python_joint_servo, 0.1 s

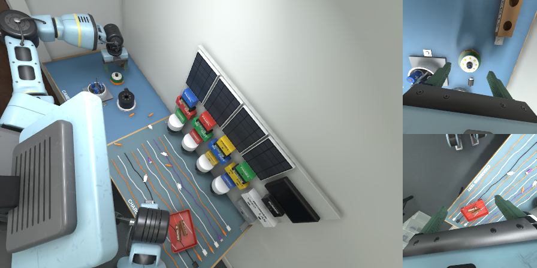R joints 148 21 -86 101 -63 97 -97, 430 -46 250, 0 0 -100, 0 100 0, 110. L joints 91 122 -73 95 -75 78 92, 215 710 85, 0 1 -100, 89 46 1, 84. Torso joints 329. Base. Camera 385 -59 940, 29 45 -84, 95 -2 32
right.servo_j([2.590, 0.367, -1.508, 1.767, -1.107, 1.700, -1.695])
right.gripper.move(0.110)
left.servo_j([1.582, 2.122, -1.273, 1.659, -1.314, 1.358, 1.602])
left.gripper.move(0.084)
torso.move(0.329)
base.move(0.000, 0.000, 0.000)

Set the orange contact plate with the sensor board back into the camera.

left.servo_j([1.581, 2.121, -1.285, 1.662, -1.317, 1.342, 1.598])
